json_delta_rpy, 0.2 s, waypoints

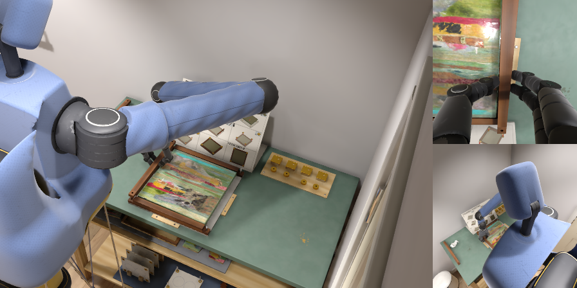R 570 -84 64, 0 5 -100, -1 100 5, 18, tips 0 -21 176, 15 20 177, -15 20 178. Base. Camera -646 -861 1571, 66 28 -70, 43 -90 5

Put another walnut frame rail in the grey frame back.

{"arm": {"position": {"x": 1.0, "y": -2.0, "z": -1.3}, "rotation": {"roll": -0.3, "pitch": 0.3, "yaw": -0.2}, "grip": 0.02, "thumb": {"thumb_x": 0.0, "thumb_y": 17.1, "thumb_z": -7.0}, "index": {"index_x": 0.0, "index_y": -12.9, "index_z": -5.0}, "middle": {"middle_x": 0.0, "middle_y": -16.1, "middle_z": -6.0}}, "base": {"forward": 0.0, "left": 0.1, "turn_left": 0.0}}
